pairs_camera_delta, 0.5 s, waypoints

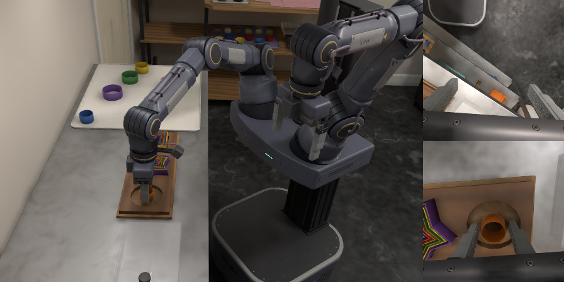R -176 135 1138, -5 80 59, 2 60 -80, 47. L 185 -3 927, -4 80 60, 54 52 -66, 110. Base. Camera 833, 4 -80 -60

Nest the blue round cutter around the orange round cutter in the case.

R: position x=-1 y=-15 z=-11 rotation rx=-0.1 ry=+0.0 rz=+0.0 grip=-1 | L: position x=+0 y=+0 z=+0 rotation rx=-0.1 ry=+0.0 rz=+0.0 | base forward=+0 left=+0 turn_left=+0.0
